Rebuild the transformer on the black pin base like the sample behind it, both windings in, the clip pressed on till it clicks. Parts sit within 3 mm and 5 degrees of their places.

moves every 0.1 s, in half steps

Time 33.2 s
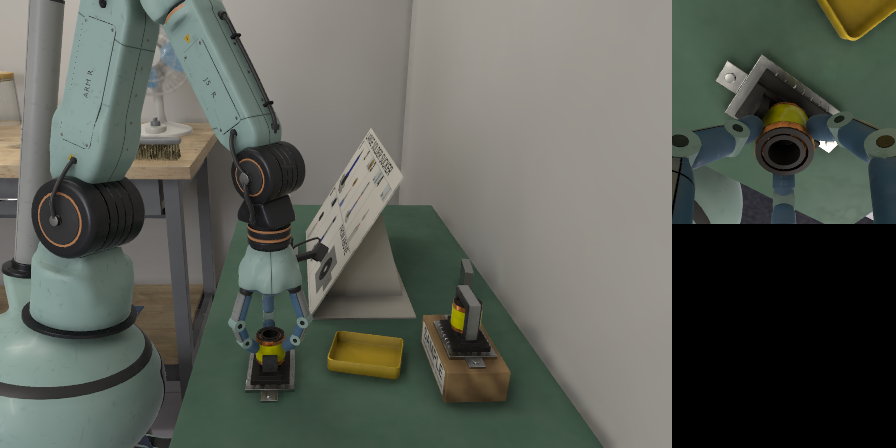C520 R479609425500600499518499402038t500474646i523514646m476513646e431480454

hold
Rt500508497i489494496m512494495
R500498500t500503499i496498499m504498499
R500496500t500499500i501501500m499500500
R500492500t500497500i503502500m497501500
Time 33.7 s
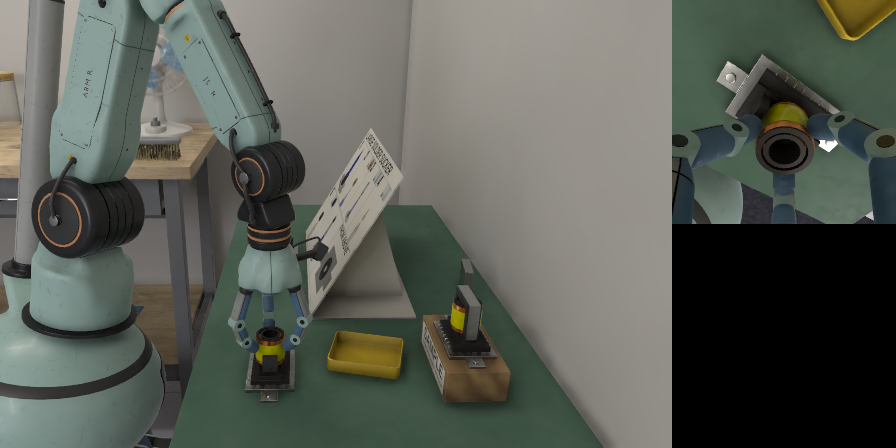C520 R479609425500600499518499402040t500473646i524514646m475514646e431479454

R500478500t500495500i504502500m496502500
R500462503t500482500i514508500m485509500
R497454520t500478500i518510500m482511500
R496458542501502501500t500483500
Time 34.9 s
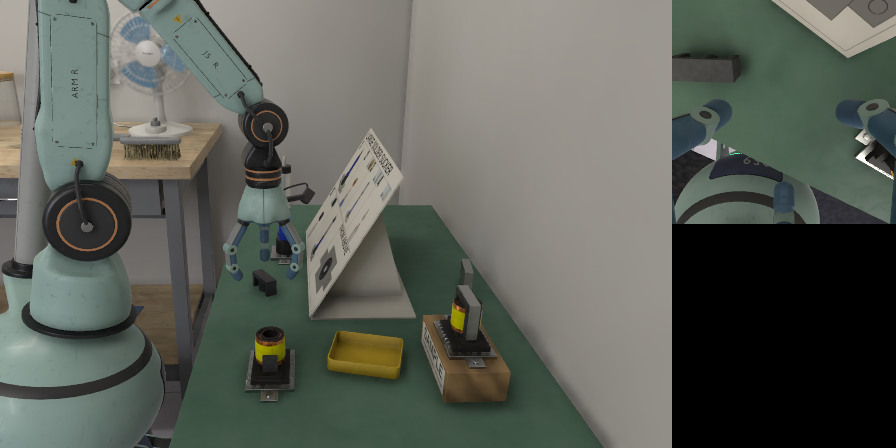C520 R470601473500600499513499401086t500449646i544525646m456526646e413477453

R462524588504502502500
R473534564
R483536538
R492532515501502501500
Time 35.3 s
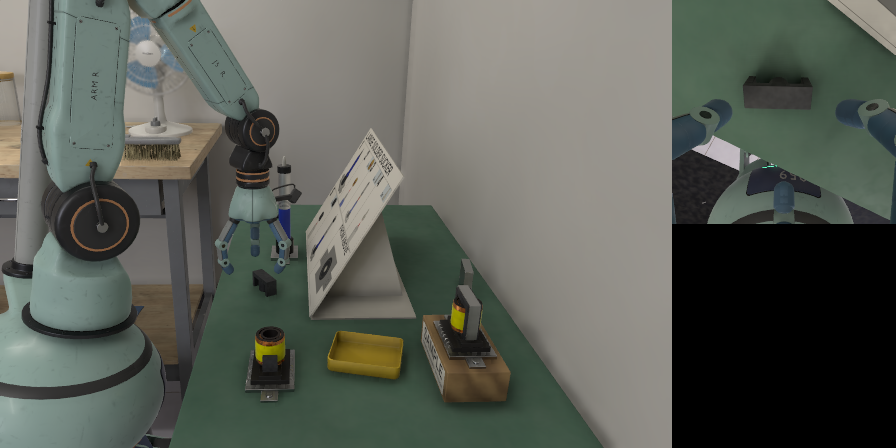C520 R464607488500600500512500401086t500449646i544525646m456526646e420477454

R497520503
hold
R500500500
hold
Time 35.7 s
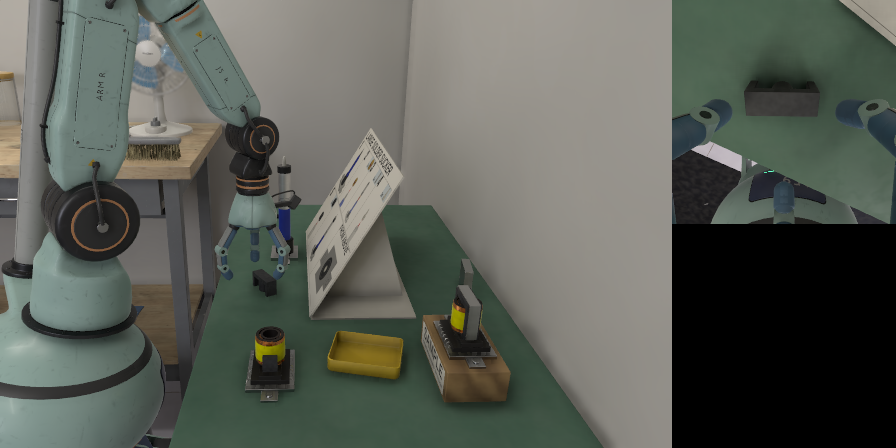C520 R464610488499600500511500401086t500449646i544525646m456526646e422478456

hold
hold
R500508503
R500514503501502499500
R500522503501504499500
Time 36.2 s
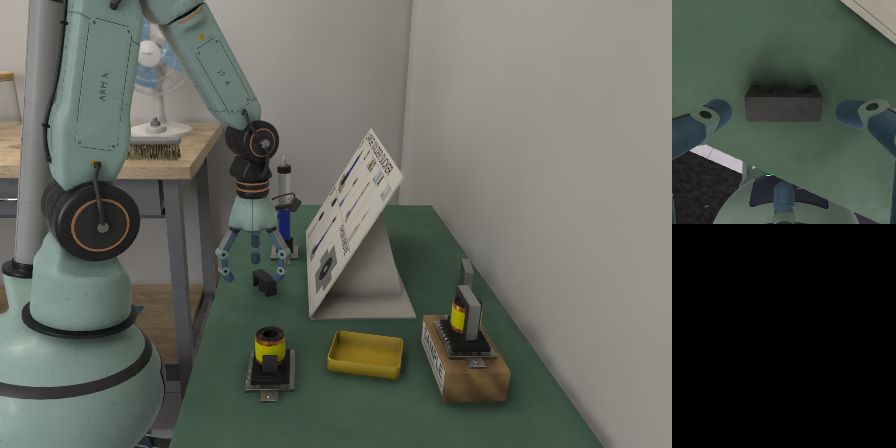C520 R464612488500600500510500401086t500449646i544525646m456526646e424478457

R501526501
R501524501
R501518501
hold
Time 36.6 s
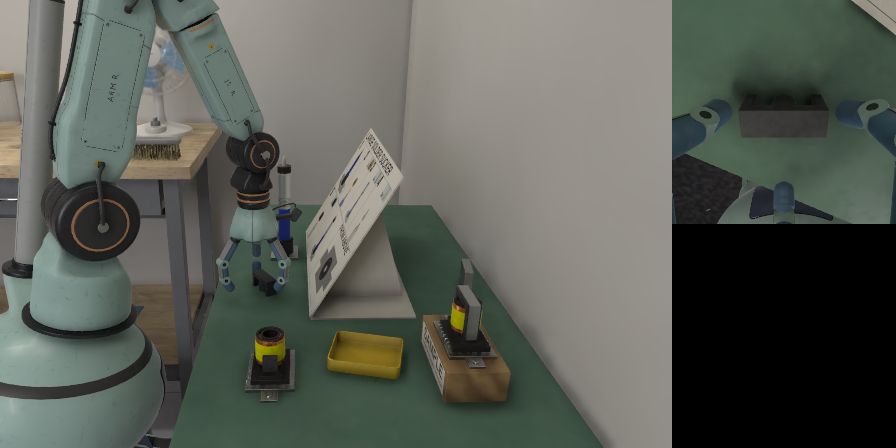C520 R464617489500600500509501400086t500449646i544525646m456526646e428480461

R500502500
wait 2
Rt500511500i490494500
Rt500513500
Ri490494500
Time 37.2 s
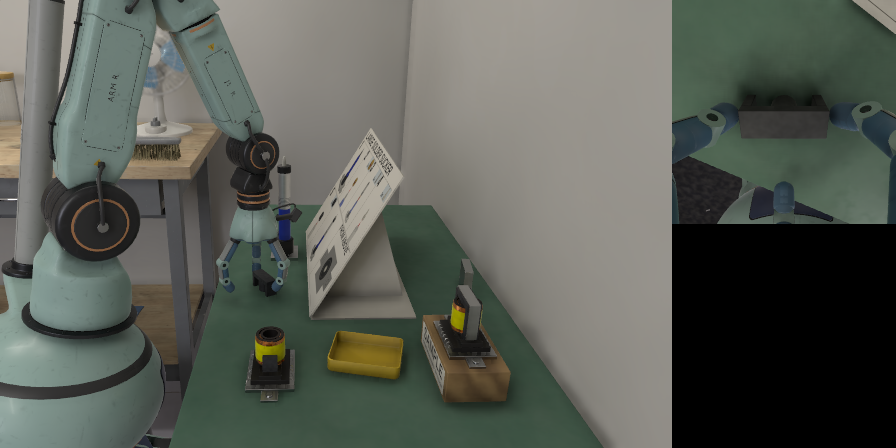C520 R464617489500600501510501400076t500457647i538522646m456526646e428480461

Rt500506500
Rt500508499i492495500
Rt500511499i491493499
Rt500513498i491492499
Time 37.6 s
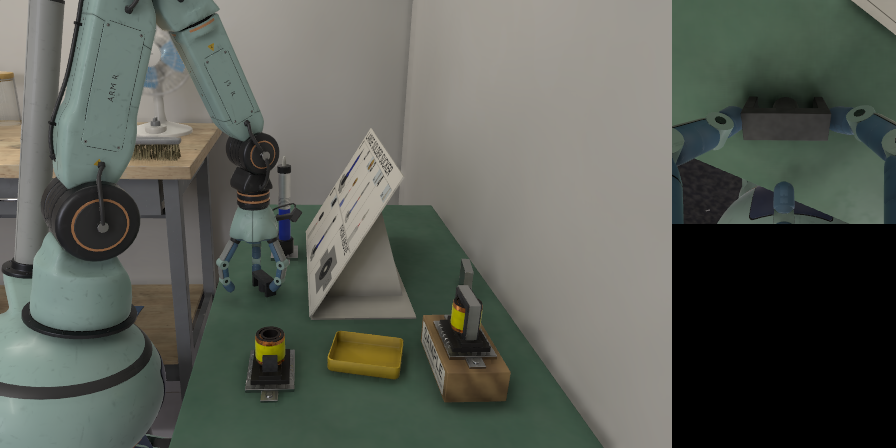C520 R464617489500600501510501400072t500461647i535523647m456526646e428480461

Rt500513498i491489498
Rt500513497i491486497
Rt500512496i492483497
hold
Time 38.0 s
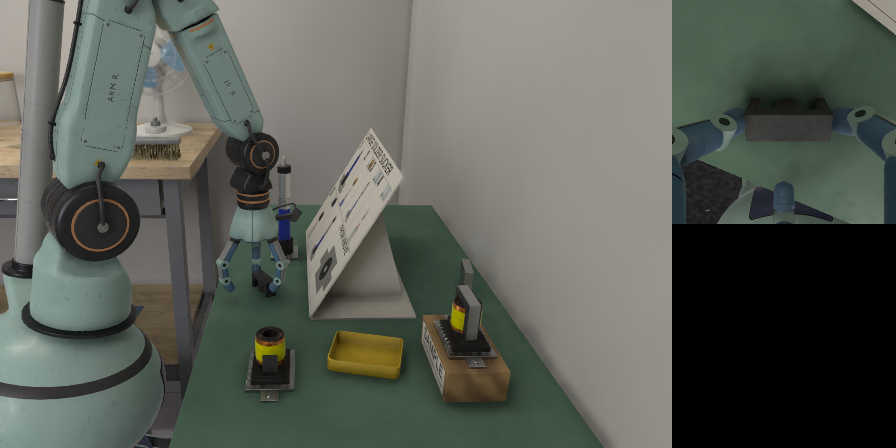C520 R464617489500600501510501400071t500463647i535523647m456526646e428480461

hold
R500486500
R500470497
R506460483500504500500
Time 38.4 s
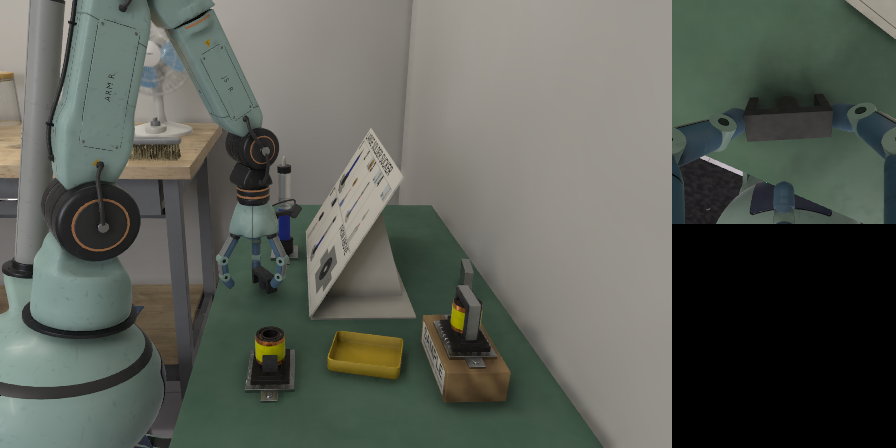C520 R464614488500600501510501400072t500463647i538522648m456526646e425479458

R517458465500510500500
R530460439500516500500
R538462418500520500500
R541468409499524501500
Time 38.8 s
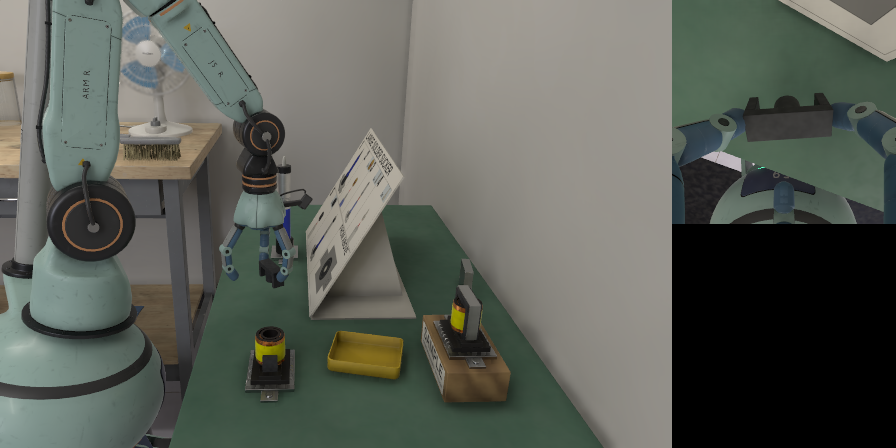C520 R469605476500600501499501400072t500463646i538522648m456526646e416477454

R542470405497528500500
R540472405497530500500
R535470401497532500500
R525468402499532501500
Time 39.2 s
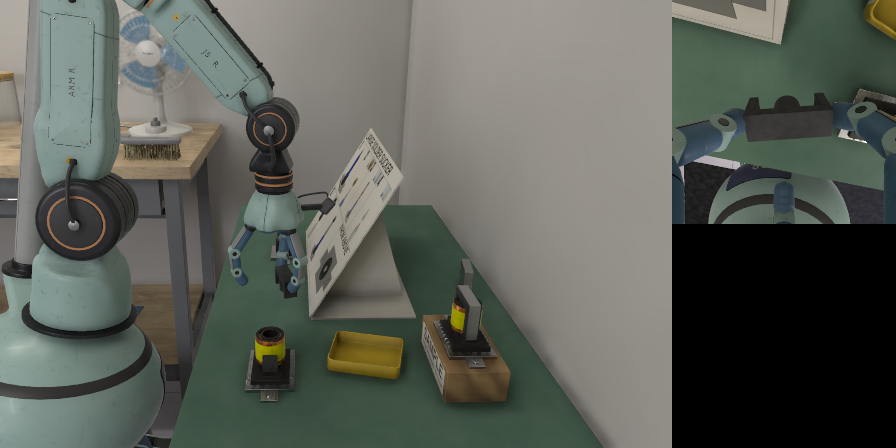C520 R478598455500600502476502403072t500463646i538522648m456526646e414477457

R516468400499530501500
R499476400497526500500
R486486409496522501500
R480500420496518501500
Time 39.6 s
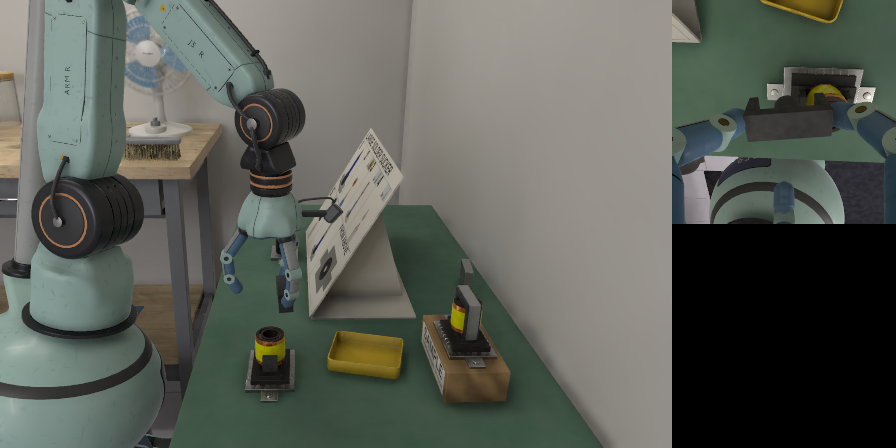C520 R478593434499600502457502410072t500463646i538522648m456526646e415478460

R481516439497512500500
R487524466497506500500
R493524487
R497516497
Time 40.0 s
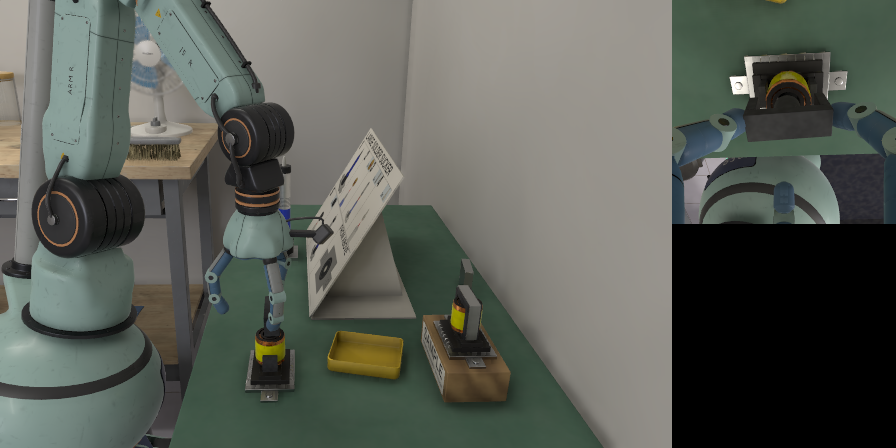C520 R475597425499600501452501412072t500463646i538522648m456526646e419478459

hold
R500500500500502500500
hold
hold
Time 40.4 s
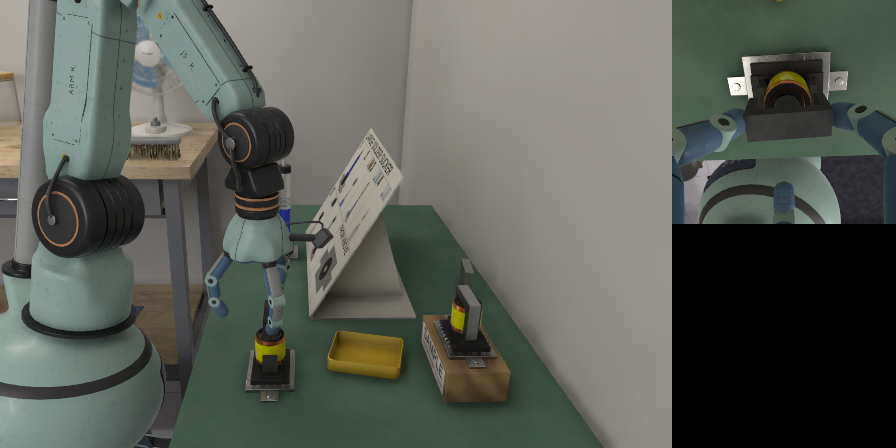C520 R475598425499600501452501413072t500463646i538522648m456526646e419478459

R499502501497502503500
R499506501494506505500
R499508501
R499510501
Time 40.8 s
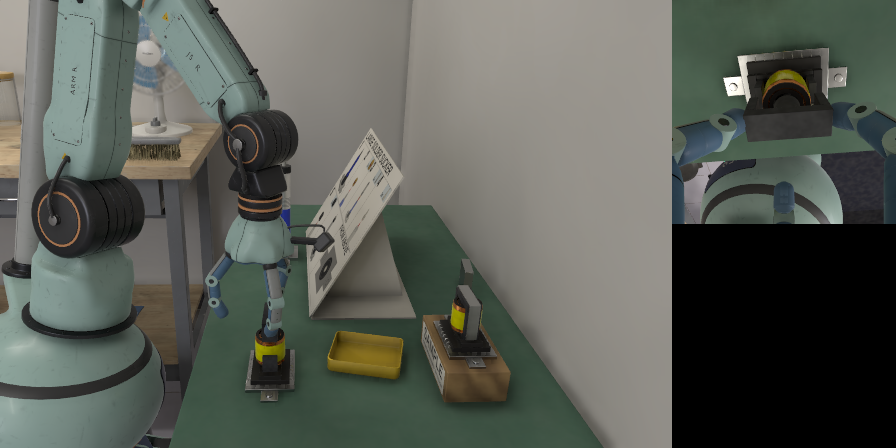C520 R474599426497600499449497414072t500463646i538522648m456526646e420478458

R499510499
R500508500
R500508500
R500510500
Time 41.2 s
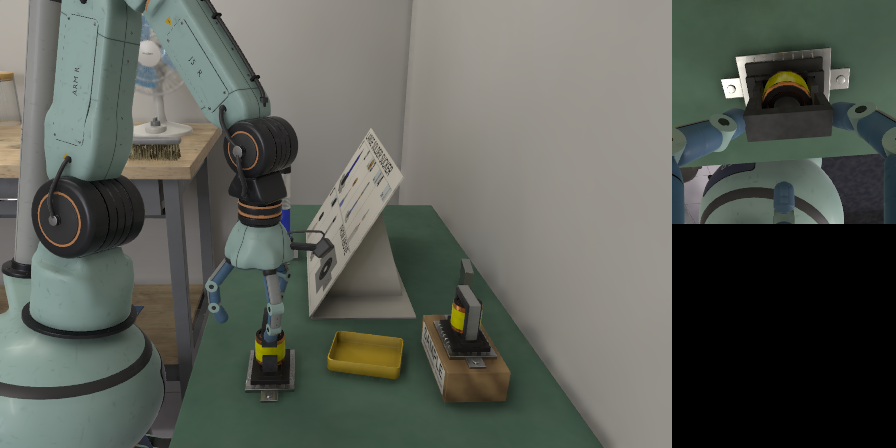C520 R474601426497600499449497414072t500463646i538522648m456526646e422478458

R500510500
R500508500
R500508500
R500510500
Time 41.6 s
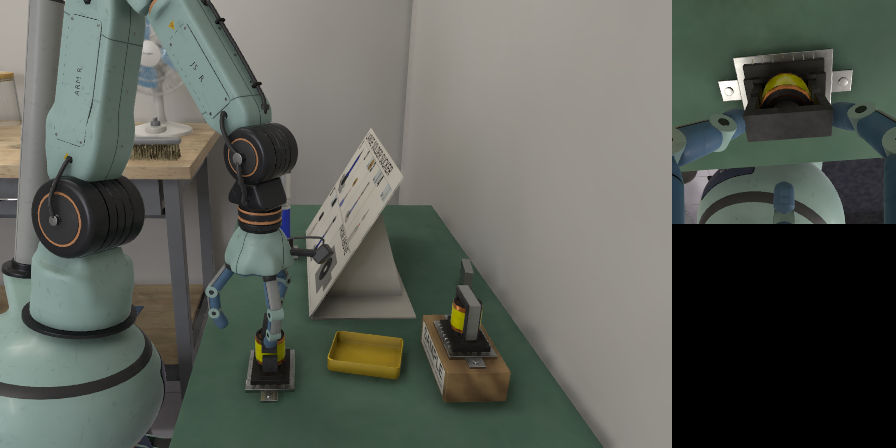C520 R474603425497600499449497414072t500463646i538522648m456526646e424478457

R500510500
R500508500
hold
hold
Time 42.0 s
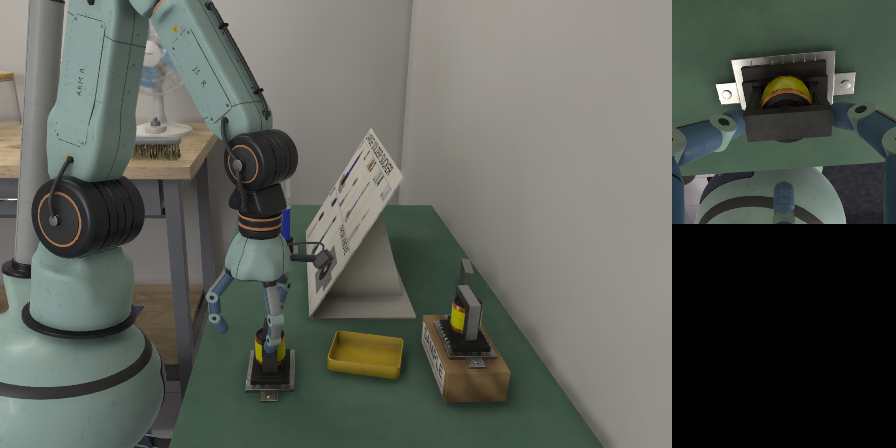C520 R474605425497600499449497414072t500463646i538522648m456526646e426479456

R500500500
hold
R500500500499500501500t500499500i490491498
Rt500499500i497496500
R500498500i501501500m499501500
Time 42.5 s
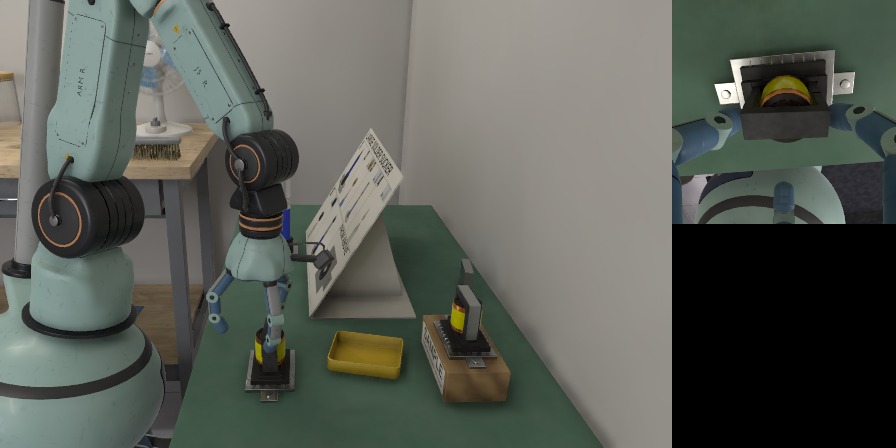C520 R474605425496600498449496414074t500460647i538521648m456526646e426479456

R500496500t500500499i504502500m497502500
R500492500t500498500i506503500m495503500
R500478500t500484500i510506499m492505500
R503464500t500484500i507504499m496502500
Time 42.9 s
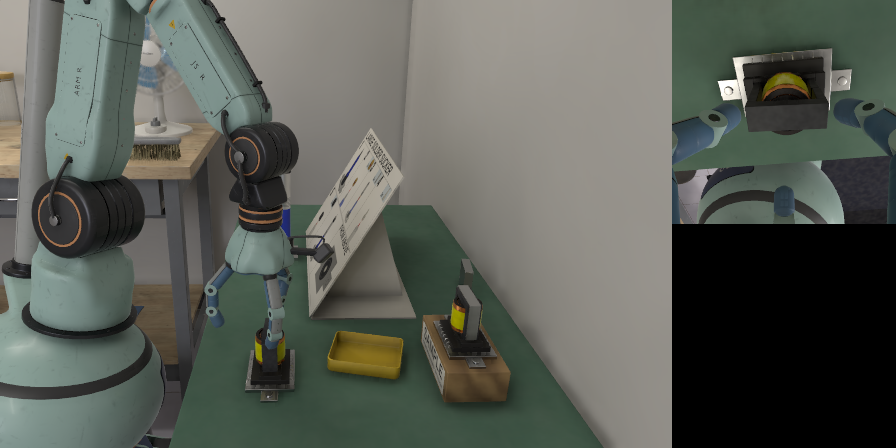C520 R474602425496600498449497414090t500451647i545526648m450529646e424478457

R515458505500494500500t500489500i504503499m501499500
R535458511500486500500t500498500m504497500
R563462517500478500500
R587464522500472500500
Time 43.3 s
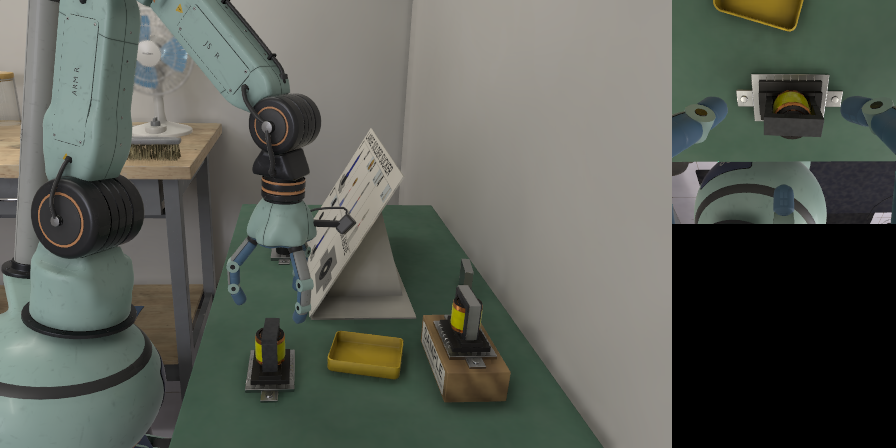C520 R482593428497600498458496409093t500446647i547527647m452527646e422478458

R600470524500464500500
R601476526503460500500
R598480523503458500500i499500500
R600482521501454499500
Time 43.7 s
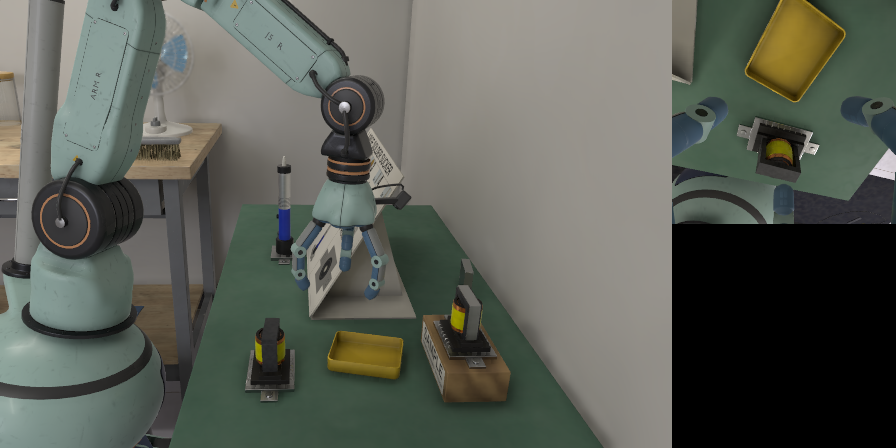C520 R504587433496600497486497401093t500446647i547527647m453527646e434480455

R598486520503452497500
R597490521503452497500
R594492521503452497500
R594494521503452497500
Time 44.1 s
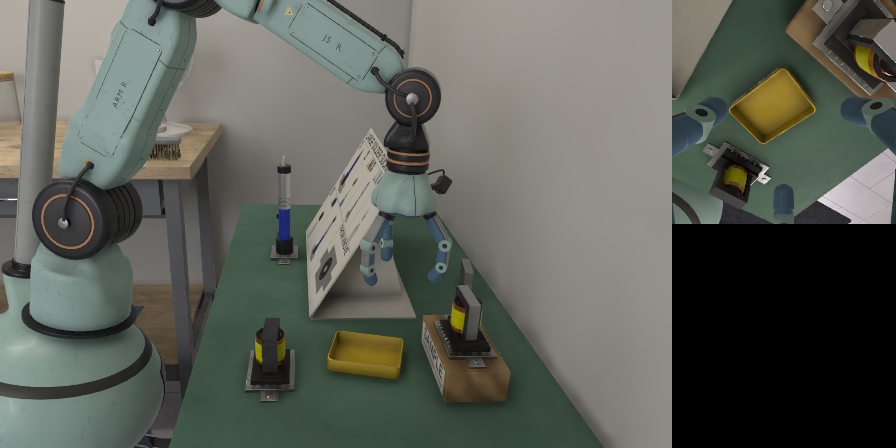C520 R528584438498600498527498404092t500446647i547527647m453527646e449486453

R593496525503450497500
R590496531503450497500
R585496541503450497500
R579500552501450499500
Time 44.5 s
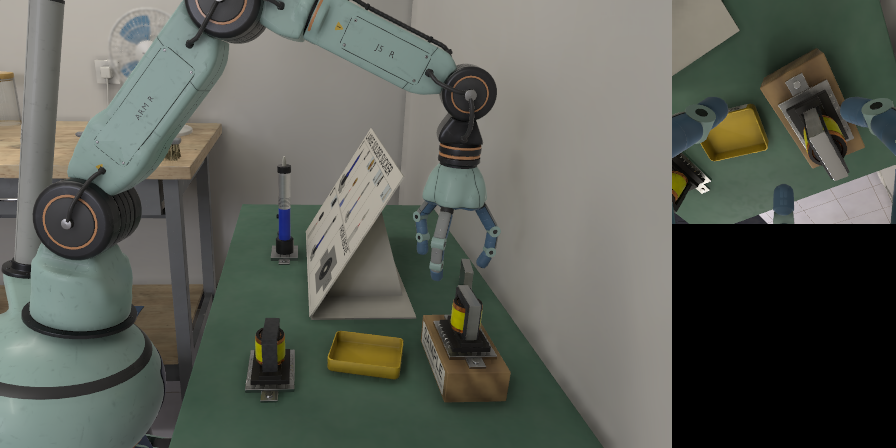C520 R547584445500600499561499421092t500446647i547527647m453527646e463494453

R566506567501450499500
R553514579501452499500
R540520589501452499500
R528526591503454500500
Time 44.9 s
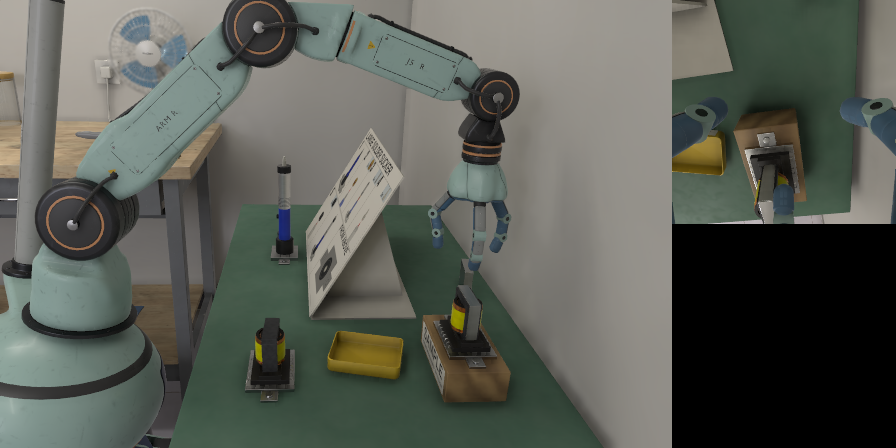C520 R558587463500600499586500449092t500446647i547527647m453527646e473503458

R520532597503456500500
R514536597501458499500
R509538596501462499500
R506540591501468499500
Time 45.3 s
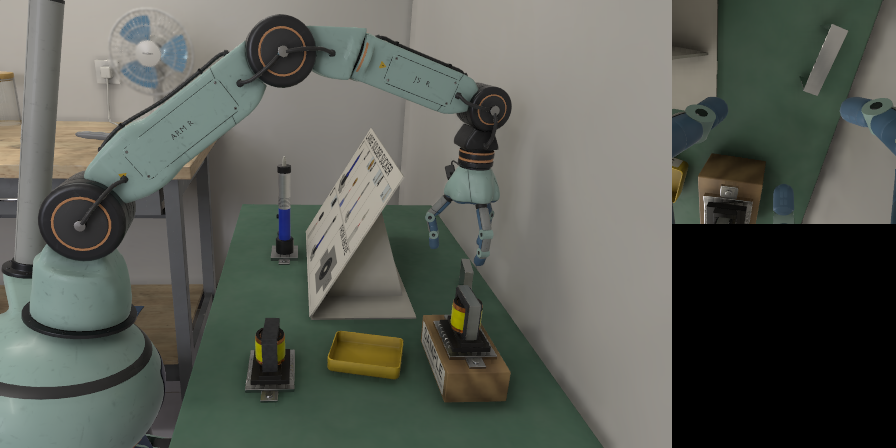C520 R561595484500600499597500477092t500446647i547527647m453527646e478511467

R505542578501472499500
R503538558501480499500
R500534535503488500500
R500526517
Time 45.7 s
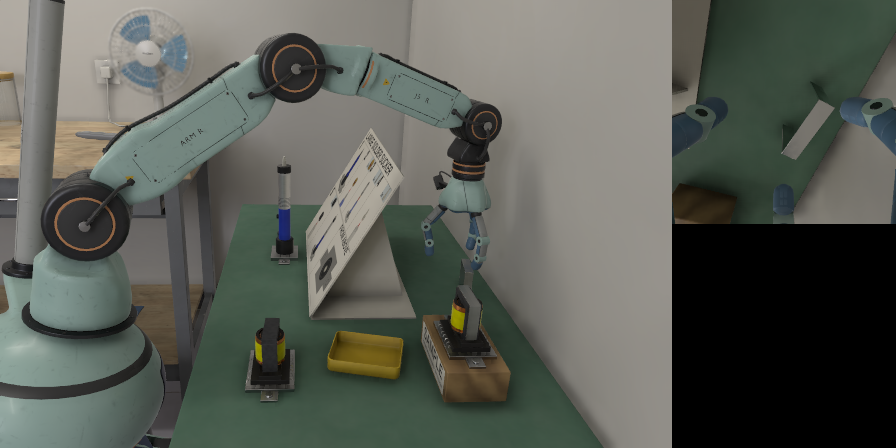C520 R562603495500600500600500490092t500446647i547527647m453527646e481517473

R501516504500498500500
hold
hold
hold
R499504501
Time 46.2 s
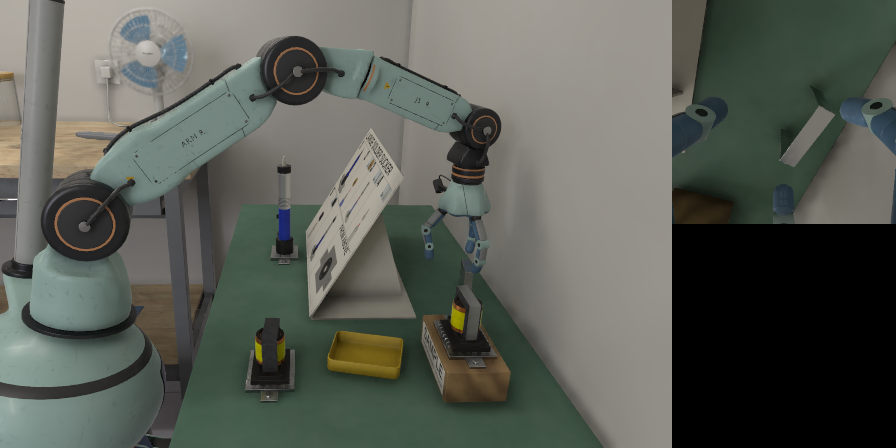C520 R562604496500600500600500491092t500446647i547527647m453527646e482518473

R499512501500502500500
R499520501
R500524503501502499500
R500520503
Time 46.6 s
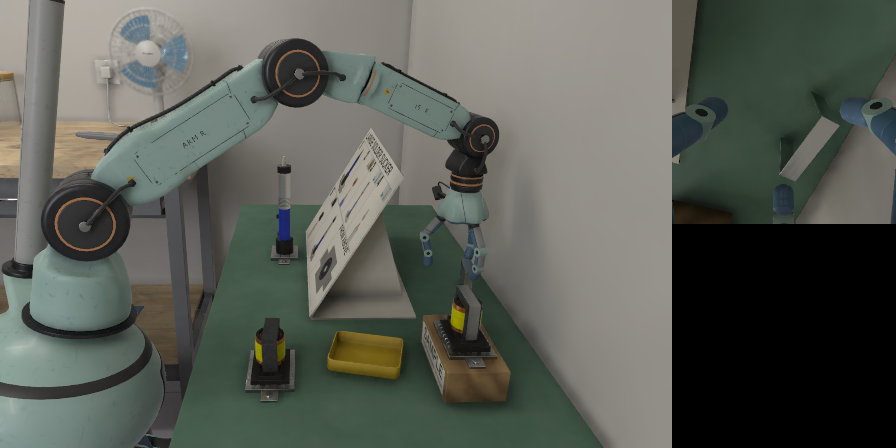C520 R562609496500600500599500489092t500446647i547527647m453527646e482519473

R500514500500500500500
R500508500
hold
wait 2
Rt500511500i491494500m511494500
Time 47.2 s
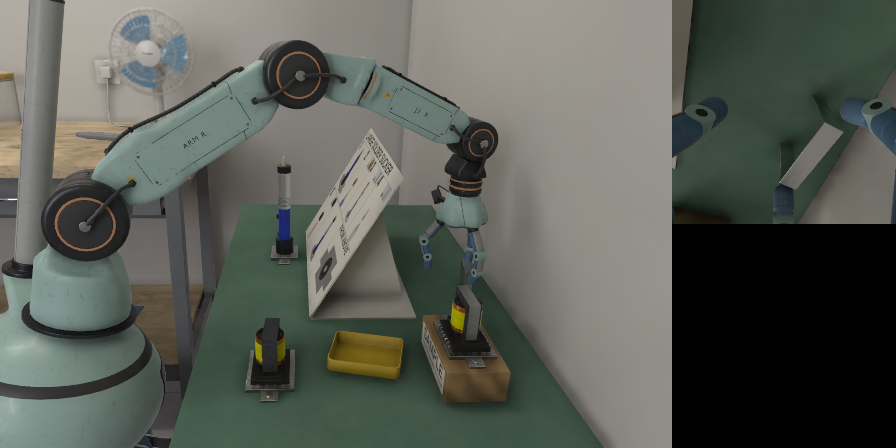C520 R562610496500600500599500489092t500446647i547527647m453527646e482519474

hold
Rt500511499i490494499m510495500
Rt500503499i496497499
Rt500504499i493496499m507496499
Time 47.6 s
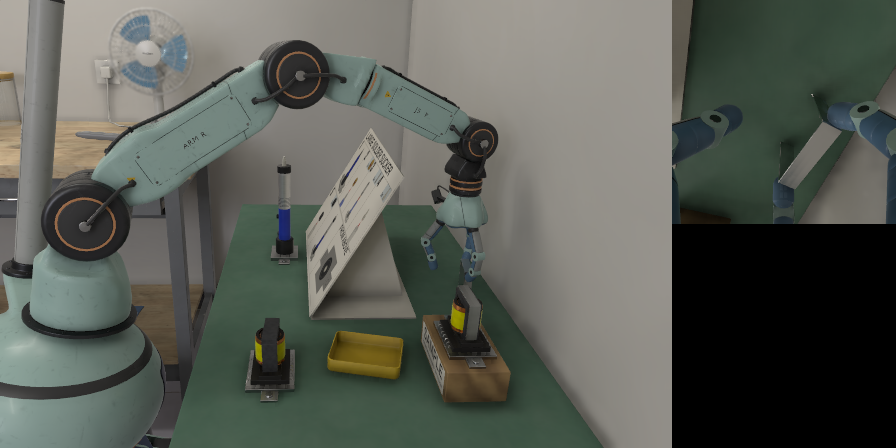C520 R562610496500600500599500489071t500458646i539522647m461522647e482519474

Ri493497499
Rt500505500i491496499m509496499
Rt500503500
hold
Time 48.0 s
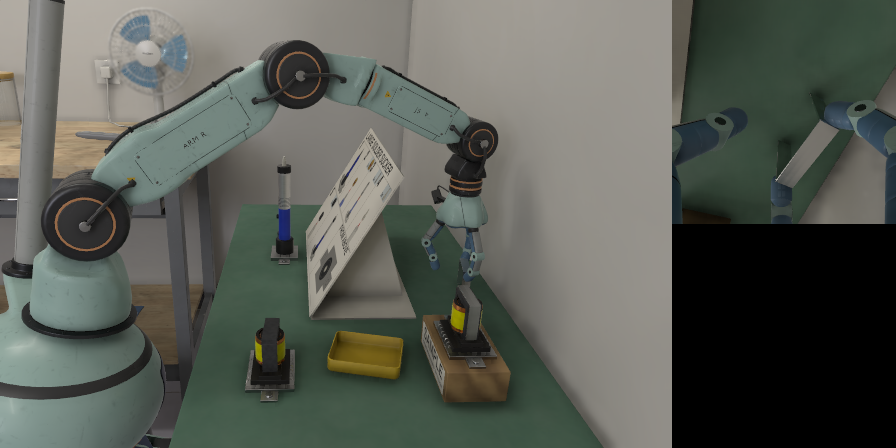C520 R562610496500600500599500489067t500461646i539519647m462519647e483520474

Rt500497501i496502500m503502500
hold
Ri495502500
Rm504501500
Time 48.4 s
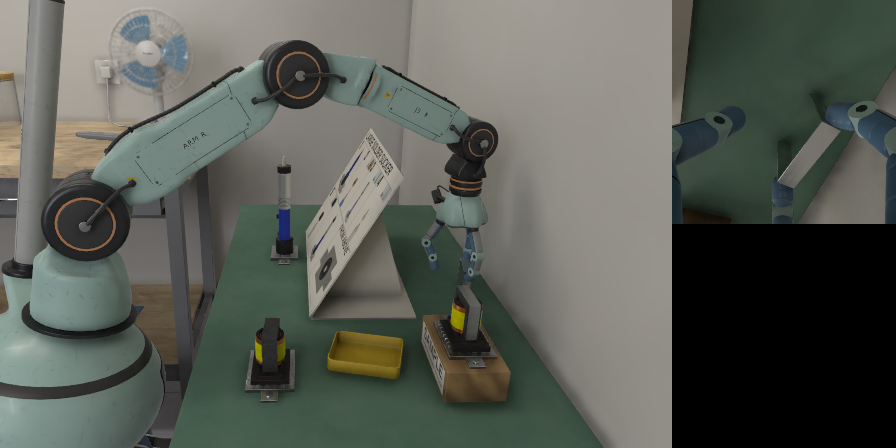C520 R562610496500600500599500489069t500460647i539521647m462520647e482519474

Ri494500500m505501500
R500492500t500503499i495499499m505499499
R500476500t500508499i490495498m510495498
R499460487t500512497i484491496m516491496
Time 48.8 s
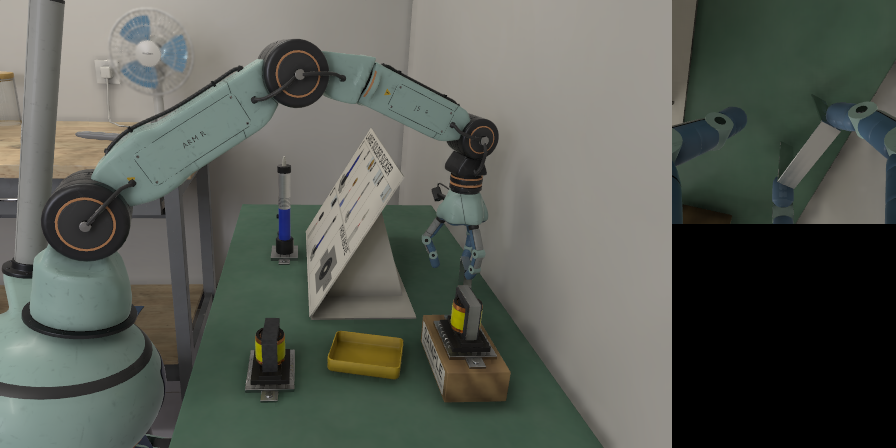C520 R562608496500600500599500489067t500462646i538521647m462520647e482519473

R500448467t500512497i481490495m519490495
R496442443500498500500m519493495
R494434421500496500500t500492502i495502500m504502500
R491428404500496500500t500489503i495502501m504503501
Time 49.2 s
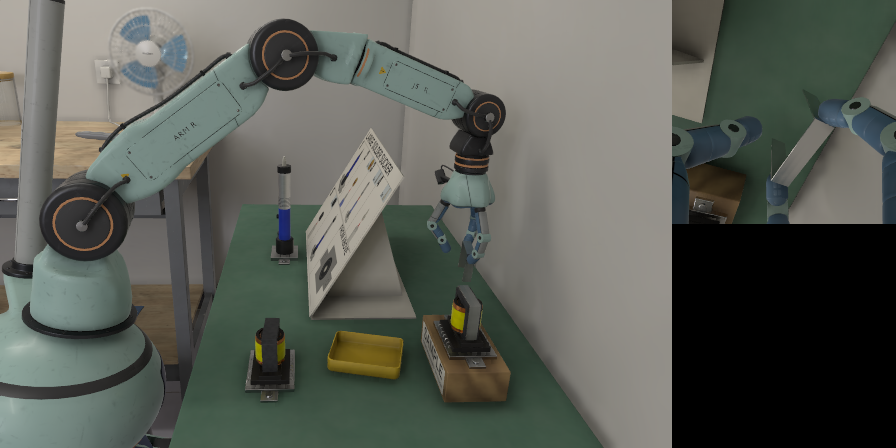C520 R561597487501600500600499490056t500473643i538515646m463515646e478511467

R487432399500496500500m505503501
R476436402501496501500i492502500m508502500
R465436404501496501500i491502499m509502499
R445444412501496499500i490502498m510502499
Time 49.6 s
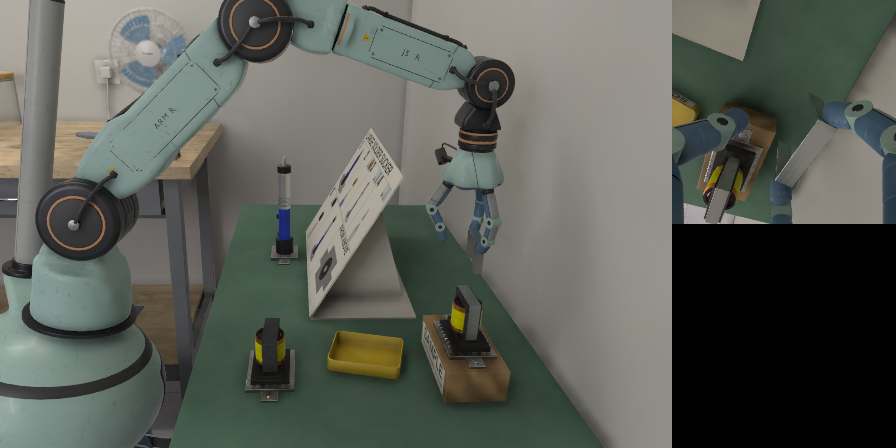C520 R555580463501600502600499494066t500462646i538519648m462519647e470500458

R422458426501496499500i489501498m511501499
R406476438501494499500i488500498m512500498
R394490443503494500500i487499498m513499498
R391500446503494500500i486498497m514498497
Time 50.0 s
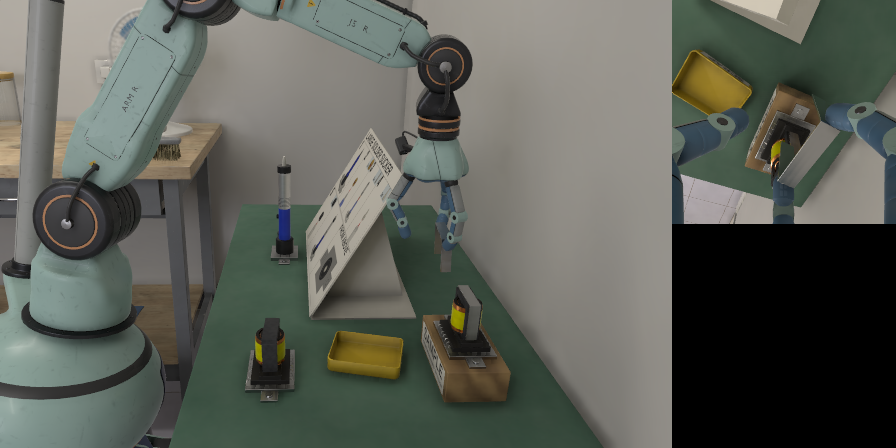C520 R536574448503600504600497498067t500462646i538521647m462521648e451487454

R387506447i485498497m515498497
R387512450501496501500m516497497
R387516453501494501500i484497497
R387520453501494501500i483497496m517497496
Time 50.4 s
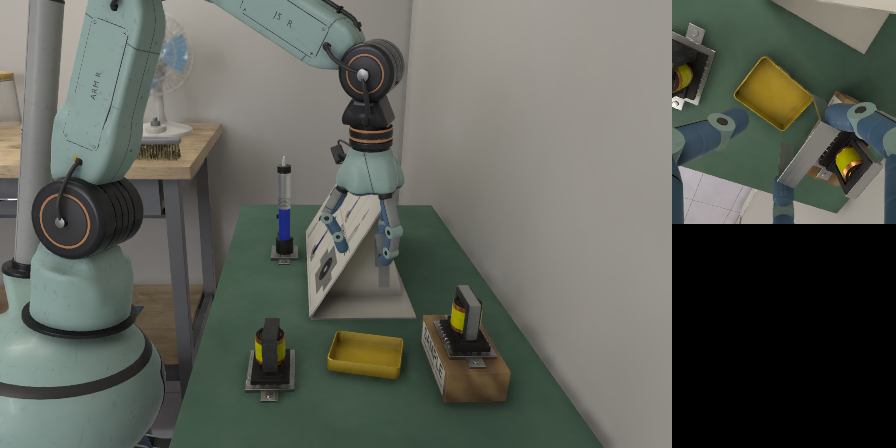C520 R511577437504600506600496502067t500462646i538521647m462521647e432480455

R388520454501496501500i482496496m518496496
R390522456501496501500i481496496m519496496
R394526460499496501500i480496496m520496496
R403528465
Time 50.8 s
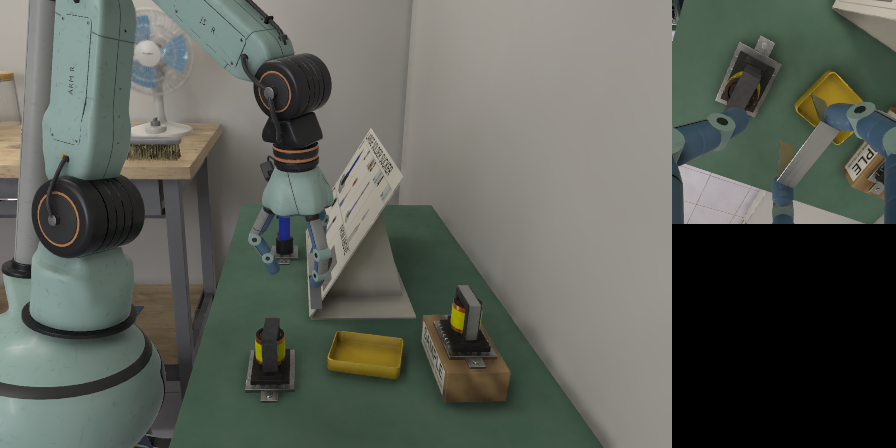C520 R487582428504600508600495505066t500462646i537521647m463521647e417478460

R424528472i479495495m521496495
R448528480500498503500i478495495m522495495
R473526489i477495494m523495494
R489520494i476495494
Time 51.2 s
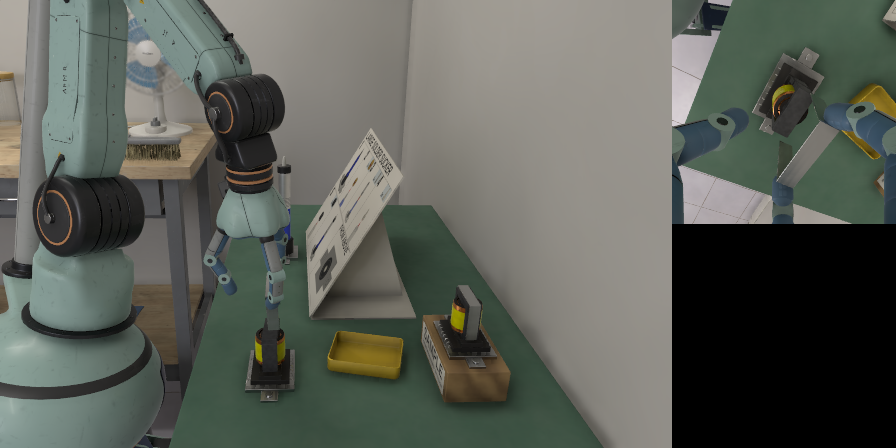C520 R474588424504600508600496506066t500462646i537520647m463520647e414478463

R497510497m524495494
R500502500i475495494m525495494
Ri474495493m526495493
hold
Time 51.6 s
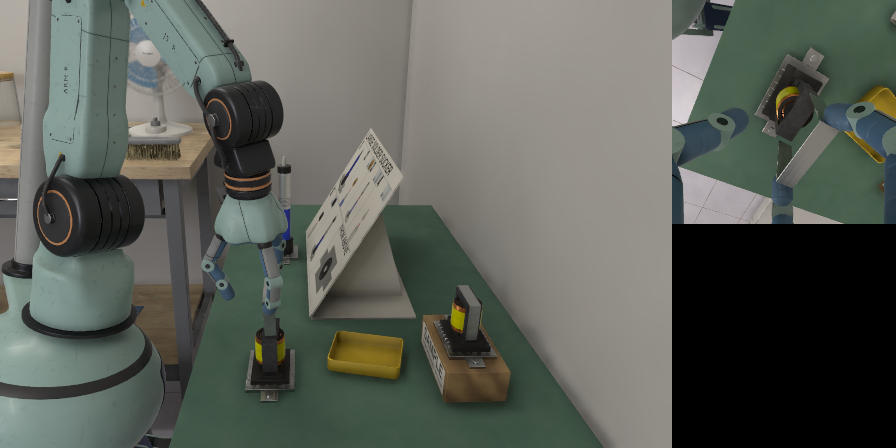C520 R474589423503600507600497506065t500462646i537520647m463520647e415478462

Ri473494493m527495493
R501502499499502501500i472494492m528495492
R504506499497504506500i471494492m529494492
R504510499498504507500
R503510500i470494492m530494492
